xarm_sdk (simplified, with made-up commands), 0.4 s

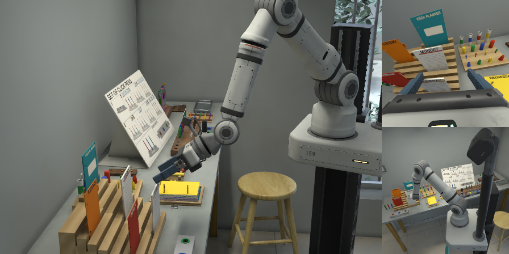R 568 -375 943, 41 -74 -54, -91 -39 -15, 110. Base. Camera 1723 303 1531, -85 -43 -32, -45 89 0
arm.set_servo_cartesian([567.6, -374.8, 943.2, -164.1, -55.9, -79.9])
arm.set_gripper_position(850)
base.move(0.0, 0.0, 0.0)

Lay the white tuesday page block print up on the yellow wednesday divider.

arm.set_servo_cartesian([600.5, -331.9, 931.0, -174.1, -71.6, -74.1])
base.move(0.2, 0.0, 0.0)
